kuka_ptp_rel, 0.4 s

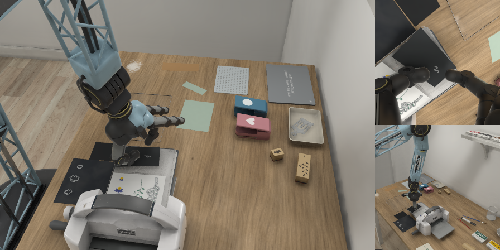R joints 31 59 19 131 8 -12 -84, 511 -29 842, 14 21 -97, 55 79 26, 26, tips 0 -26 158, 30 125 157, 0 23 160, -30 124 157. Torso joints 691. Camera 735 -637 1557, -12 70 -70, 99 15 -1

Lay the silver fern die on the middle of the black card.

PTP_REL {A1 -13.03, A2 -4.40, A3 -9.67, A4 -0.47, A5 11.70, A6 5.69, A7 -7.60}
GRIP(29.3)
SET_thumb({thumb_x 0.0, thumb_y -1.2, thumb_z -0.2})
SET_middle({middle_x 0.0, middle_y 1.3, middle_z 0.0})
